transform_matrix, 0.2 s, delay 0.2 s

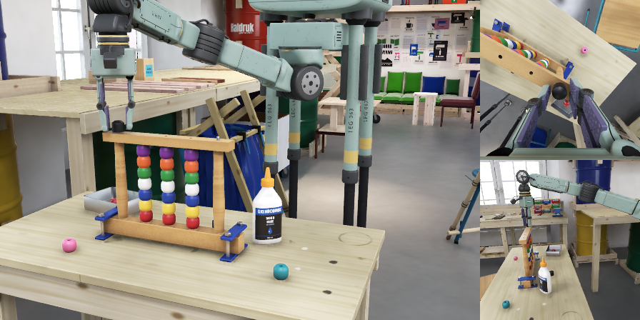R 877 -177 252, 0 0 -100, 54 -84 0, 34. Camera 1731 499 414, -88 -41 -23, -42 91 0
matrix: 0.844 0.536 -0.003 0.877 0.536 -0.844 -0.004 -0.177 -0.004 0.002 -1.000 0.252; gripper: 0.034

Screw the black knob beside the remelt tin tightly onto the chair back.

matrix: 0.019 1.000 0.002 0.877 1.000 -0.019 -0.004 -0.177 -0.004 0.002 -1.000 0.252
